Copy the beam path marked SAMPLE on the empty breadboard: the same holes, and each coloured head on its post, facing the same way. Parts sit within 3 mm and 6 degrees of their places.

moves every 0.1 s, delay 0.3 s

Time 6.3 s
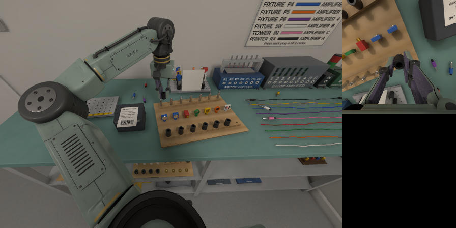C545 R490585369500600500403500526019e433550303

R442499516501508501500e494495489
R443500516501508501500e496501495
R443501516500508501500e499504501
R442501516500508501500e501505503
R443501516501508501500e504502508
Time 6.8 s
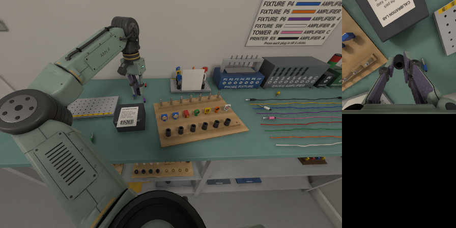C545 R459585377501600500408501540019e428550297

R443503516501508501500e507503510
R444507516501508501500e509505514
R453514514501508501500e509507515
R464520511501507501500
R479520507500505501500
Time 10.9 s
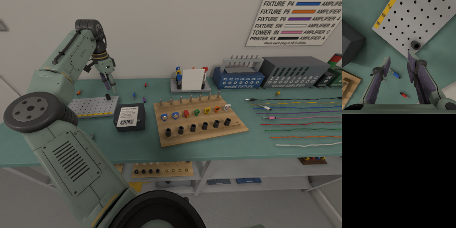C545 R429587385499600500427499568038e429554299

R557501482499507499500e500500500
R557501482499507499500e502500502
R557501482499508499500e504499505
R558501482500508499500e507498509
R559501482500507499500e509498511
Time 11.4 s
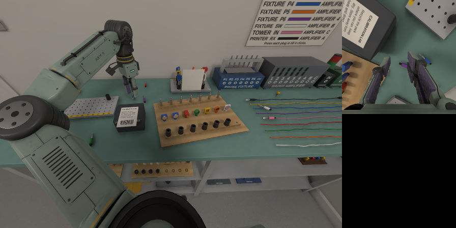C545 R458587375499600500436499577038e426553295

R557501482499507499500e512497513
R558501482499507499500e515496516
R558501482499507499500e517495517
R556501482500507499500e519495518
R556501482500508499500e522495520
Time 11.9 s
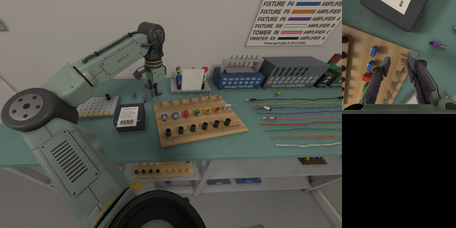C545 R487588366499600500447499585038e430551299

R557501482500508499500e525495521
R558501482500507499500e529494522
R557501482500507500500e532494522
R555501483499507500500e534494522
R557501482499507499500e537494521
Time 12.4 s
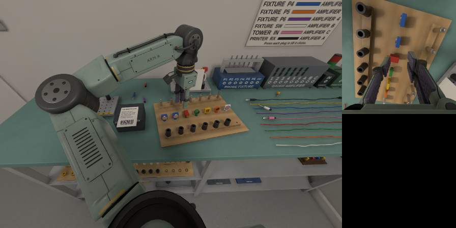C545 R517588357500600500458499591038e440548309

R556501482500507499500e539495519
R556502482500507499500e541496518
R553505483500507499500e541499517
R547509486500506499500e537501514
R534512490500505499500e527503510
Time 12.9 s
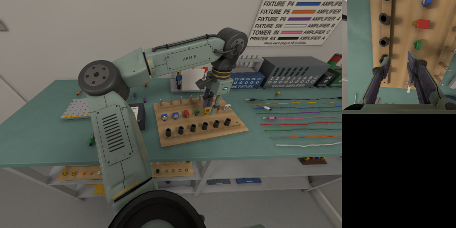C545 R546589347499600500470500595038e459544320

R520513494500503499500
R508510497
R502505499500501500500
hold
hold
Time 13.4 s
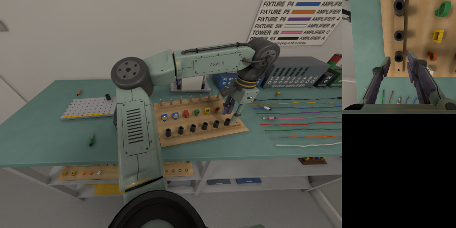C545 R564594342500600500478500598038e476545327

hold
R499503501
R500508501
R500514500
R500518499
R500516500
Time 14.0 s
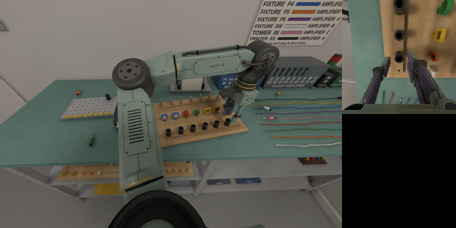C545 R564596342500600500479500598038e476546327

R500511501
hold
hold
R500500500
hold
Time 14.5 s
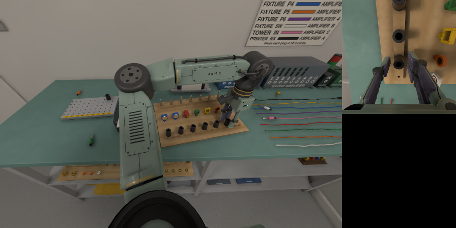C545 R564603342500600500479500598038e475550328

R500500500500500500462
hold
hold
hold
hold
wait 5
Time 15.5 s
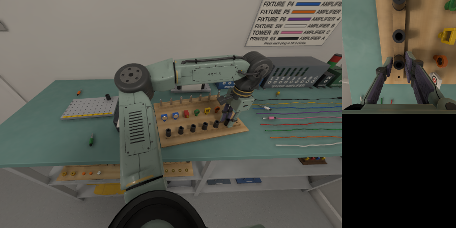C545 R564603342500600500479500598024e475550328

hold
hold
hold
R500495500
R500488500e500492497
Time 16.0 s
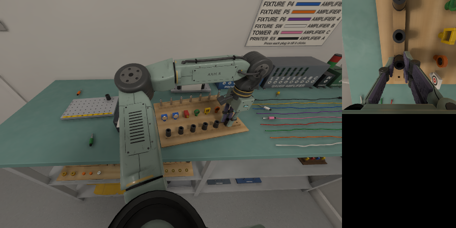C545 R564603342500600500479500598019e475550328

R498476500e499488495
R493466501e496484492
R481462505500501500500e487485490
R468463508e477487487
R455472511e466494485
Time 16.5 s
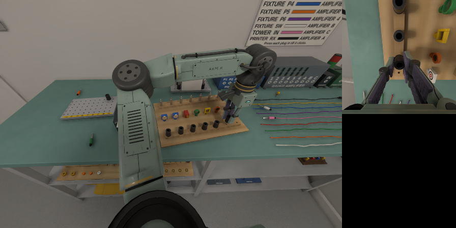C545 R563596342500600500479500598019e475547327

R449485512e462501485
R445494513500501501500e459506484
R445498513e460509483
R444500513500501501500e461510481
R445500513500501500500e464510480
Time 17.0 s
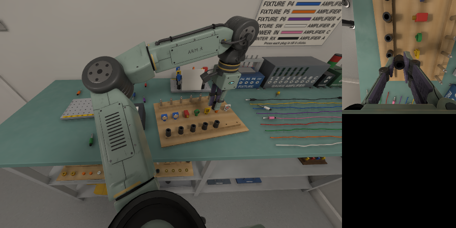C545 R544582347501600500480500598019e462543321

R444501513e466511479
R445501513500501501500e470511480
R445500513500501501500e473501475
R446500513e475495472
R445500513500501500500e478497474
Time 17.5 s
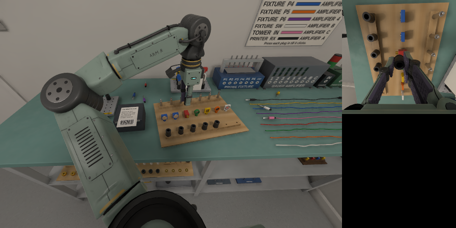C545 R515582353501600501482500598019e442548311

R444500513e480504478
R444500513500501501500e483504480
R445500513500501501500e487494478
R444500513e489493479
R446499513e490499484
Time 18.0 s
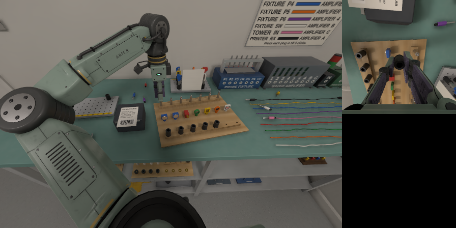C545 R486582360501600500483500599019e429549298

R444500513500501501500e491505489
R444500513e493505492
R445501513e495506494
R445500514501501500500e497504497
R445501514e499503500
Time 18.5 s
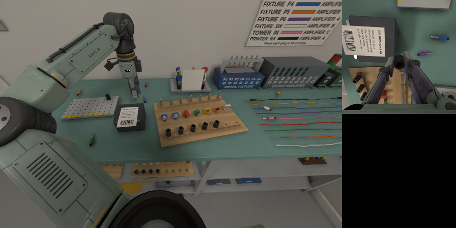C545 R458582367500600500485501599019e423549289

R445502513501501501500e500503503
R448509513e501505506
R451517512500501501500e501508507
R461526510500501501500
R476530507
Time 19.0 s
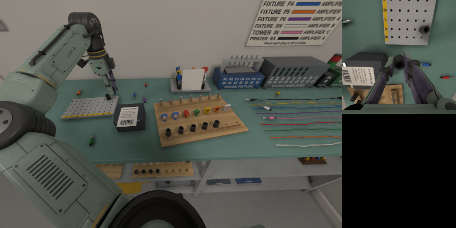C545 R429582373501600500487500599019e422551288

R489525504
R496517502
R500508501
hold
R501500500
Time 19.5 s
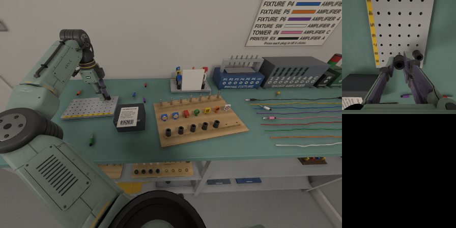C545 R414595377500600500488500599019e421558290

hold
R500501500
R500506500
R500512500
R500513500
R500511500e498503497
R500510499
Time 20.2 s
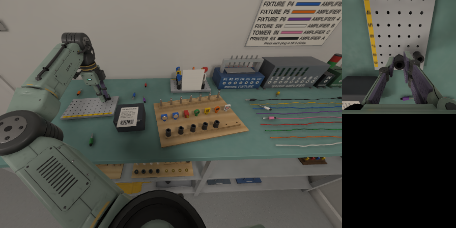C545 R414597377500600500487500599019e420560290

R500510499
R500508500
hold
hold
R500501500500501500519
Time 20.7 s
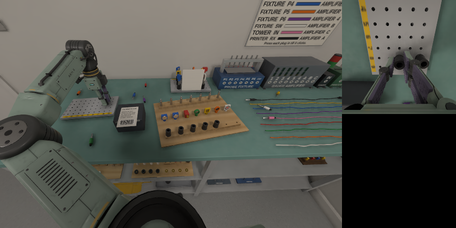C545 R414603377500600500487500599019e419562289

hold
hold
hold
hold
hold
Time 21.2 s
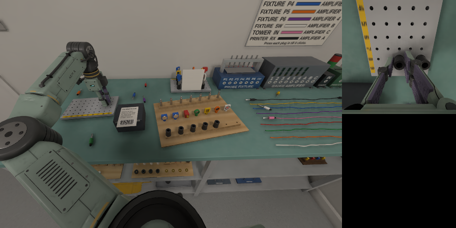C545 R414604377500600500488500599026e419563289

R500497501
R500491500
R502481499
R505469498500499500500
R516466493e504480497
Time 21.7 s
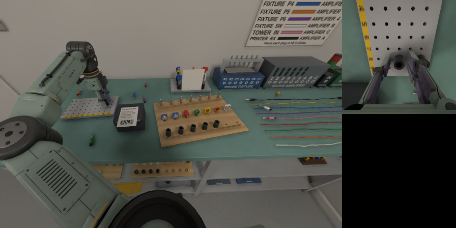C545 R414603377500600500488500599038e419562289

R532471485500499500500
R545481478500499500500e495482480
R551490475500498500500e495481478
R552497474e496485481
R553500474499498499500e497492486
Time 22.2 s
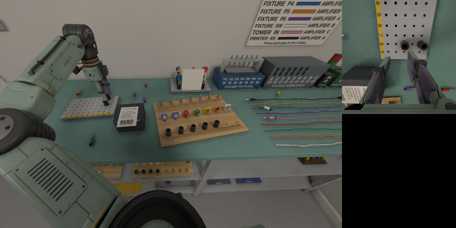C545 R424589372500600500487499599038e420555287

R553501474e498495491
R555501474e500495494
R554501474499499499500e501494497
R553501474499498499500e503493500
R554501474e503498505
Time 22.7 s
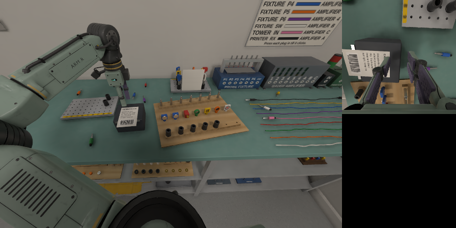C545 R451587359499600501484499599038e418549278

R554502474500498499500
R554501475
R554501475499499499500
R555502474499499499500e513487515
R554504474499498499500e514491519
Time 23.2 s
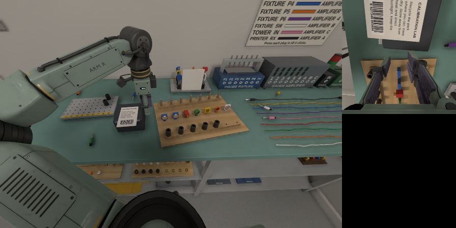C545 R478588346499600501481499598038e420546279

R550506476e514496522
R543511480500499499500e512509527
R531514485e508515525
R518514491
R507510497
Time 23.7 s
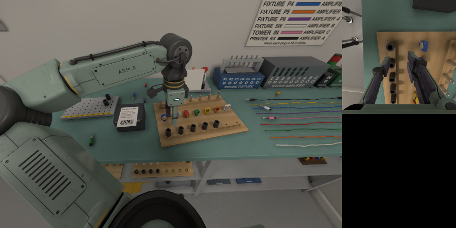C545 R504590333499600500479499598038e427541288

hold
R501502500
hold
R500500500
R500501500
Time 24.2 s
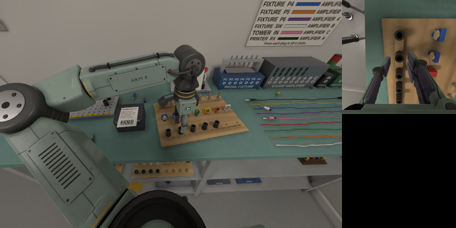C545 R511595330499600500479500598038e429545295

R500505500
R500511500
R500517500
R500518500
R500514501
R500507500
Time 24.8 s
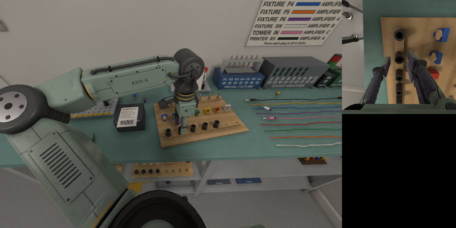C545 R512598330500600500479500598038e429547296

R500503500
hold
hold
hold
R500500500500499500462
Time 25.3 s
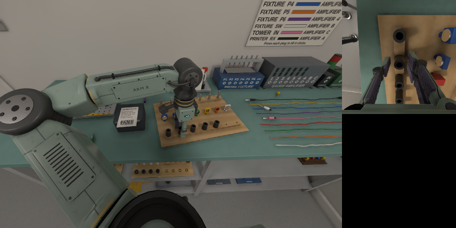C545 R512603330500600500479500598038e428549297

hold
hold
hold
hold
hold
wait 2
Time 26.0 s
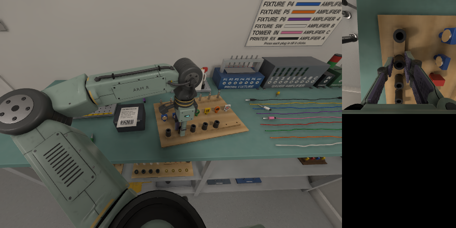C545 R512603330500600500478500598020e428549297

hold
hold
R500496500
R500491500
R498481500e501491495
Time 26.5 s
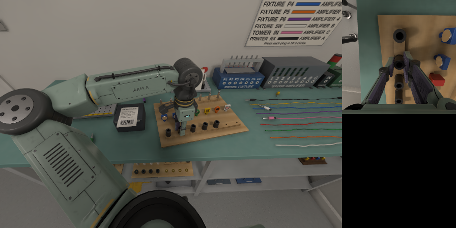C545 R512603330500600500478500598019e428549296

R495469501500501500500e501487492
R487461503e497488488
R474459507499501500500e492493484
R460468510499501500500e486500479
R449478513e482508476
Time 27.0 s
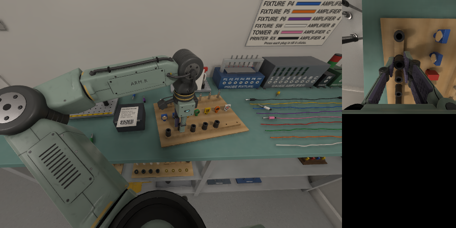C545 R511595330500600501479499598019e428546295

R446490514500501500500e481514476
R444498515500501501500e483507472
R442501516500501501500e486500469
R442501515500501501500e488502473
R443501515e491500475
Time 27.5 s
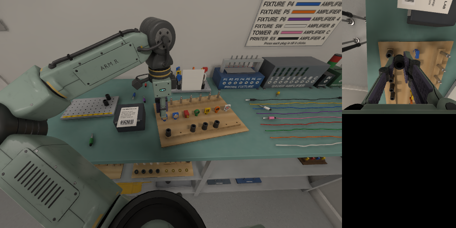C545 R490581336501600500480500598019e421548284

R442502515500502501500e494495476
R443501515e496497483
R442501515501501501500e495506490
R443502515501501501500e495509495
R443502515e499499495
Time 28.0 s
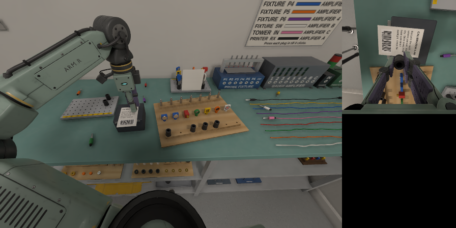C545 R461581343501600499482501598019e416548270

R443501515500501501500e503490497
R443500515e503494502
R444501516501501501500e502501508
R443503516e502504513
R444506515501501501500e502507516
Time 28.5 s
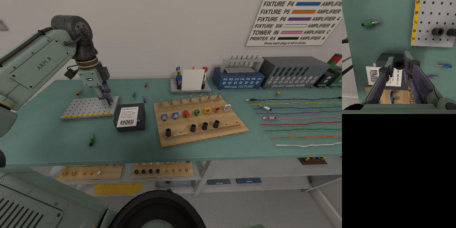C545 R431581351501600499484501599019e414548267

R444512515501502501500e503508519
R452521514
R465529510500501502500
R478529507
R490523504
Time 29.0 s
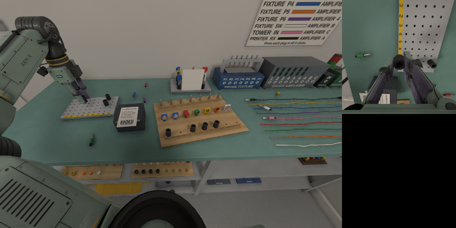C545 R402584358502600500487500599019e416551274

R498513502
hold
R500502500
hold
hold
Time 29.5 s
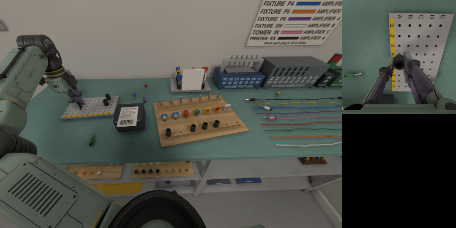C545 R391595361500600500487500599019e415557277

R501506500
R501513500e498503496
R501515500
R500512500
R500511500
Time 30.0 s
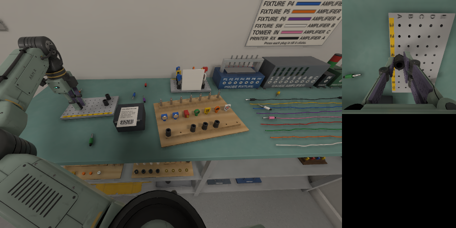C545 R391596361500600500487500599019e415558277

R500511500
R500507500
R500502500
hold
hold
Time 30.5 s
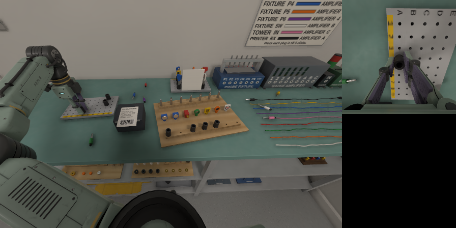C545 R391603361500600500487500599019e414560276

R500502500500500500519
hold
hold
hold
hold
hold
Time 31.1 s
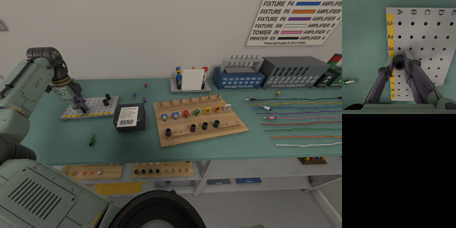C545 R391604361500600500487500599024e413561275

R500497500
R500491500
R502482501500501500500
R505472503500503500500
R516468507500506500500
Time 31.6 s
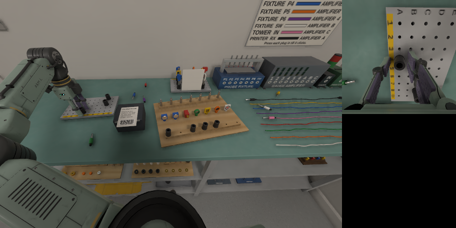C545 R391604361500600500487500599038e413561275

R530468512500509500500e510481511
R542471517500511500500e512481514
R546475518500511500500e512485517
R548477519500511500500e513489519
R549478520500512500500e515489521
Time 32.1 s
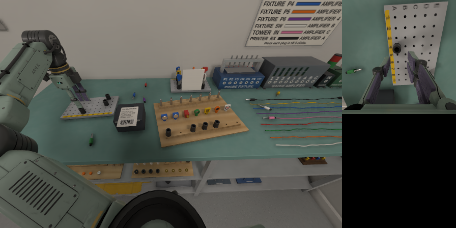C545 R398590364500600500495500600038e417554279

R548479520500512500500e517489523
R548479520500512500500e519489524
R549479520500512499500e521489525
R549479519500512499500e523489525
R548479519500511500500e526489526
